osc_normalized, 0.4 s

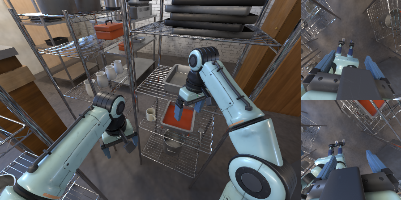R 275 -331 484, 0 0 -100, 0 -100 0, 94. L 294 -47 403, 0 0 -100, 0 -100 0, 94. Camera 33 -38 841, 69 -34 -64, -45 -90 0

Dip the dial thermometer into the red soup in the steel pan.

[0.042, -0.233, -0.371, -0.076, -0.113, -0.209, -0.94, 0.000, 0.000, 0.000, 0.000, 0.000, 0.000, -1.00]
